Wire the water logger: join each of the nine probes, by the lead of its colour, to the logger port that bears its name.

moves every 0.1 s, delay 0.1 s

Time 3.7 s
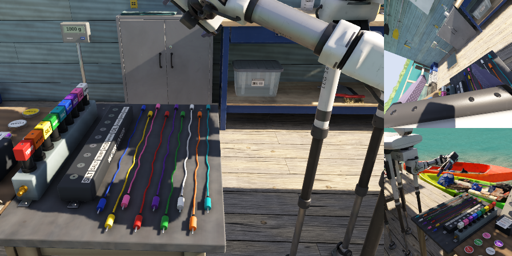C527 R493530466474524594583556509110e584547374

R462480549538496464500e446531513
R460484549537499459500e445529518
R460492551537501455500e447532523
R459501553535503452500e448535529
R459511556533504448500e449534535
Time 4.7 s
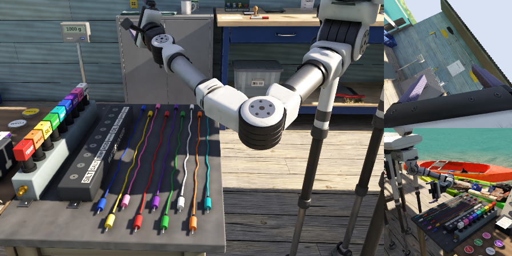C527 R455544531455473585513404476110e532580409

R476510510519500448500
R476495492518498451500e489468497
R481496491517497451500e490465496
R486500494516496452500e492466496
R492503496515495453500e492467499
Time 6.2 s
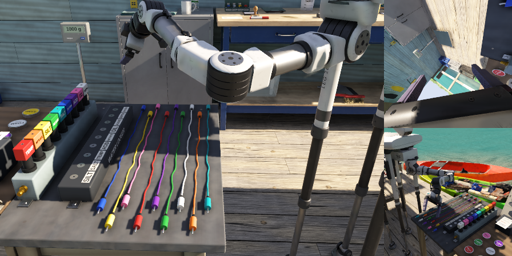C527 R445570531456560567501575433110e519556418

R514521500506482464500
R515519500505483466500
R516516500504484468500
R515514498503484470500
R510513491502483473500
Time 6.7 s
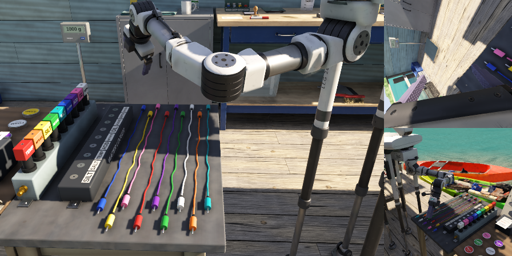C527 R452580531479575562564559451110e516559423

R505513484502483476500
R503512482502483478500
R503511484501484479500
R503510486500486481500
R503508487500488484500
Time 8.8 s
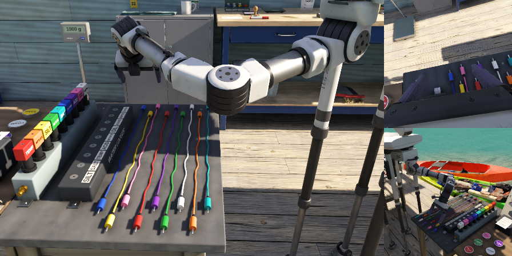C527 R457595516503580560600500495107e520567420

R500518497500499500460
R501519498500500500460
R500519497500500500461
R500518497
R500514498
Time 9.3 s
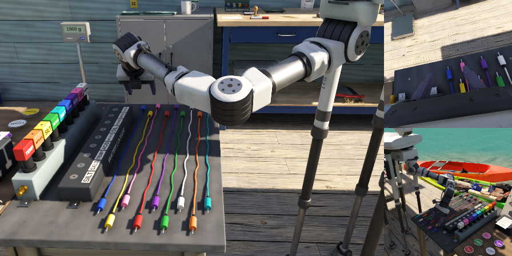C527 R457605514503580560600500496063e522573419

R500509499
hold
R500501500
hold
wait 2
R499510503500501501496
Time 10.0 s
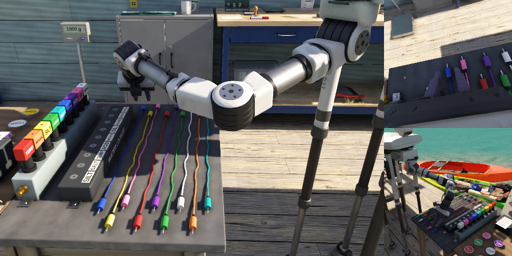C527 R457608514503580560600500496032e522574419

R497519506500502501500
R498522505500502500500e498506507
R498520503
R499515501
R500512500
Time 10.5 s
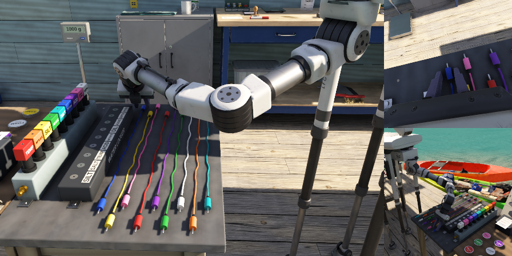C527 R456618516504580560600501493028e522578422

hold
R500505499
hold
hold
R500503499
R500501499499500499472
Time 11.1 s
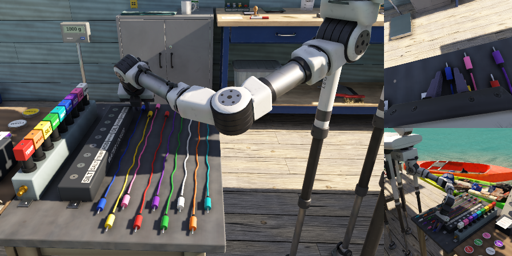C527 R456619516503579561600501493028e523578422

R500500499
hold
hold
hold
hold
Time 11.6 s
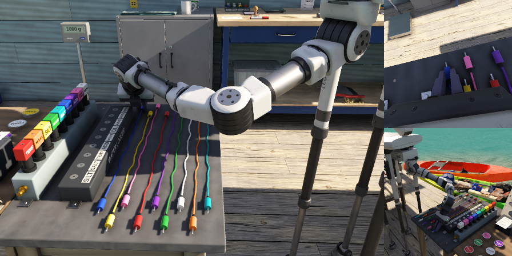C527 R456619516504580560600500493013e522578422

hold
hold
R500487500499501500500
R500474499498503500500
R501468495492509502500e487469504
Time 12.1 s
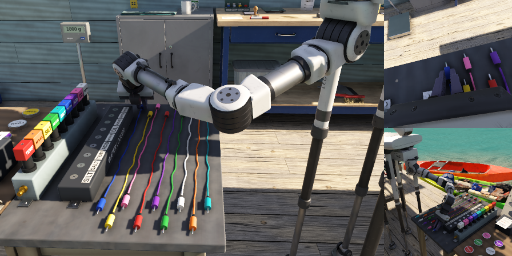C527 R456613516505581559600500492012e521575422

R502467490485516503500
R502466487482520503500
R502467485482520504500
R502469482482520506500
R502470480483520508500e494461507
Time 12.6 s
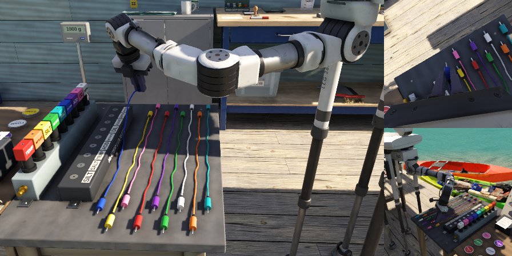C527 R457596508512595528591500458012e513553429

R502472478484520509500
R503473475484520510500
R503475472485520511500
R503476470486520512500
R502477470487520513500e513474480
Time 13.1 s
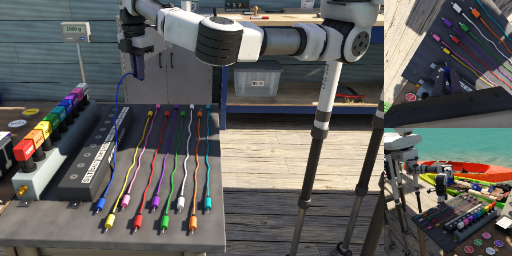C527 R458581495496600498569501427012e515537425

R501477470488520514500
R498477471489520515500
R494477472490520515500
R488477473491520516500
R481479473493519518500e523490473
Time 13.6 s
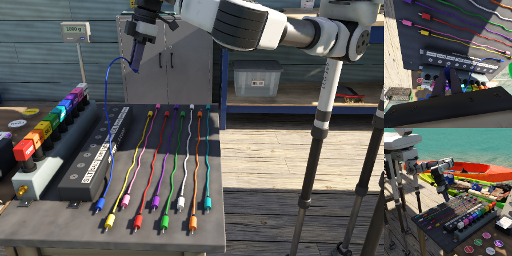C527 R456568479464592486536500407012e525527412

R469480474495518519500e522496474
R458481476496518519500e517503479
R447484479497516519500e509509487
R441488482498513518500e502515493
R438494484499511517500e497519498
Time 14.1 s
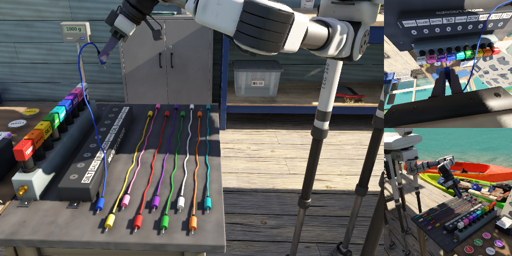C527 R432559467432573495507500400012e532529403

R441502486500511516500e495521500
R455518490501508511500
R472533495501504506500
R485534499
R492527500
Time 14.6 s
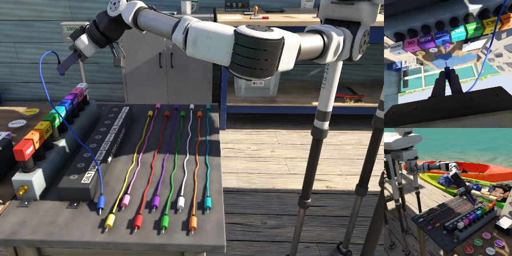C527 R411569462420560504495500400012e529542404

R497517500
R500511501e500502500
R500506501500500500500
hold
hold
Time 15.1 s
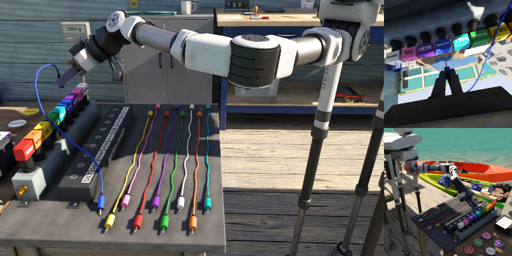C527 R411574462420560504495500400012e529544404

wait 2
R500505499
R499510498
R499512498
R500510499
R500508500
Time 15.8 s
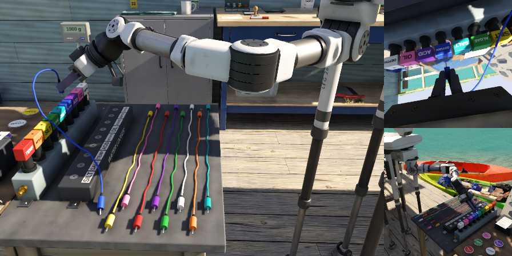C527 R410579462420560504495500400012e529547404

R500507500
R500507500
R500507500
R500507500
R500507500
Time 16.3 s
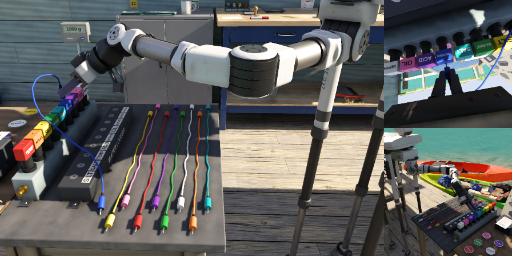C527 R410582462420560504495500400012e529549404

R500506500
hold
hold
hold
R499507500
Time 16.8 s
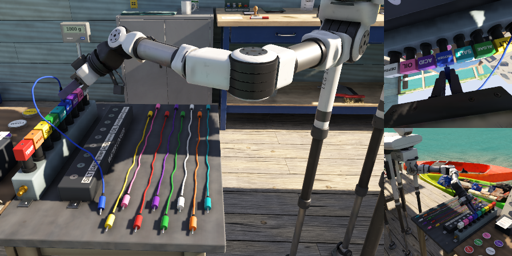C527 R410583462420560504495500400012e529550404

R499511500500500498500
R499514500500500497500e499502502
R499516500e497501503
R499517500500500497500
R499515499500500496500
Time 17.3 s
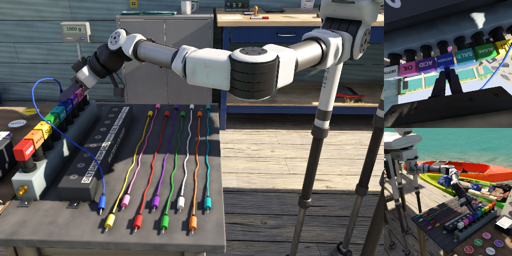C527 R410585462420560504495500400012e529551404

hold
hold
R499509500500500497500
R499505500500500498500
R499501500500500499500
R499499500500500500500
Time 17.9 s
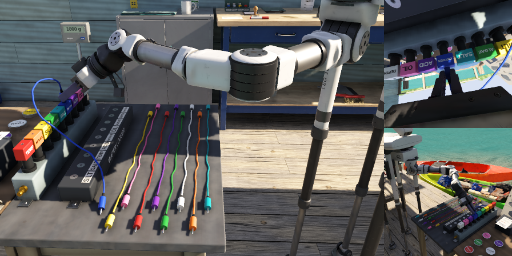C527 R410585462420560505494500400012e529551403

R499498500
hold
hold
R499498500500500500516
hold
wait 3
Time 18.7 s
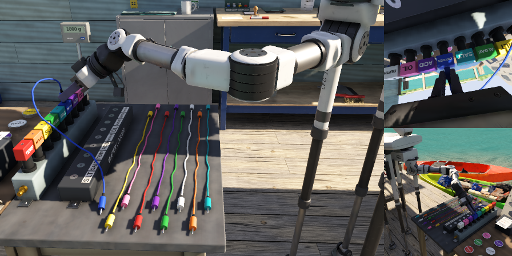C527 R410585462420560505494500400026e529550404

hold
R506496499
R516489499
R528480498e515487484
R538472498
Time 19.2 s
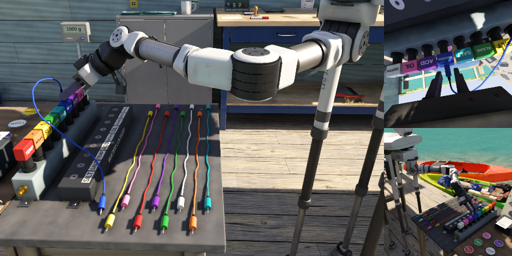C527 R415581461420560505494500400028e532548400

R545467498e525479478
R548467498e527478479
R547467498499502497500
R545470500499507492500
R542474500498512487500
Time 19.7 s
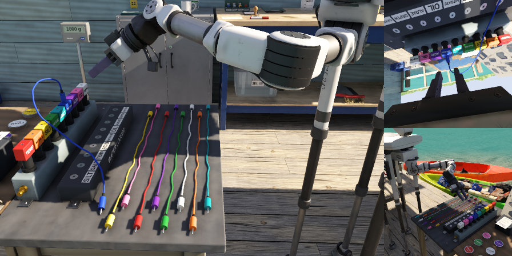C527 R439563460422562506492500400028e546536389

R539478500497516483500e519475492
R536483497496519481504
R532490493495520481500
R526499488494520481500
R519507482493520482500
